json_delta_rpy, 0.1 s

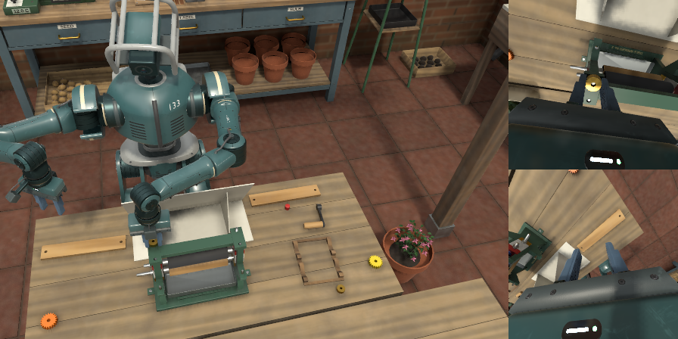R 375 -330 315, 0 0 -100, -52 -86 0, 46. L 500 -63 239, -1 -1 -100, 5 100 -1, 26. Base. Camera 1301 -16 1372, -66 20 -73, 24 97 5

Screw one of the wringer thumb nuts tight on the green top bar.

{"left": {"rotation": {"roll": -0.2, "pitch": 0.0, "yaw": -12.2}, "grip": 0.21}}
